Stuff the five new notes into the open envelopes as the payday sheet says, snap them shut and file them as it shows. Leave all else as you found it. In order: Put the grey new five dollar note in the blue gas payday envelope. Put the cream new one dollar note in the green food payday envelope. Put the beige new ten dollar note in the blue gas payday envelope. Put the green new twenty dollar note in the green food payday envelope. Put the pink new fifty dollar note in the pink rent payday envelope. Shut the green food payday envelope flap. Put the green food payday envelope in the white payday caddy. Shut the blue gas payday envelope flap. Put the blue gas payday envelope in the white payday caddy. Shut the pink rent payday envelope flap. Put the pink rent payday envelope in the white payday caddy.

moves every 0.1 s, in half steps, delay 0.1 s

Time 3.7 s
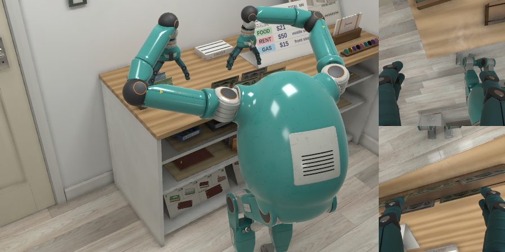C537 R567723667500600501404500472126t500425646i512574647m488574647e640678677 L484707601500600500596500528126t500575645i512426647m488426647e460684541

hold
R500496500 L500496500
R500486500e495508504 L500486500e501486497
R499472498e492506507 L499472498e503472495
R500460500502500499500e492494502 L501462497e501464497
R500450500e491484499 L502452499503500501500e499462504
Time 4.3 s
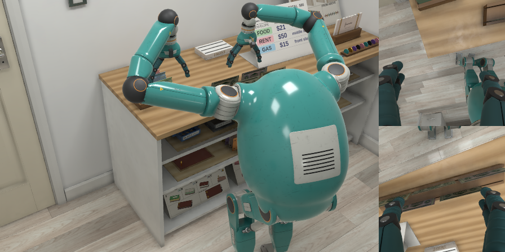C537 R567718667500600501404500472126t500425646i512574647m488574647e639679678 L484703601500600500596500528126t500575645i512426647m488426647e460681541

R500450500e493478498 L500452500e501460502
R500456500501500502500e497472497 L500456500e502458499
R499460498e498470494 L500460500e501458497
R501458497e498468492 L500458500e501458497
R500456500502500499500e498466492 L499456498e501458497
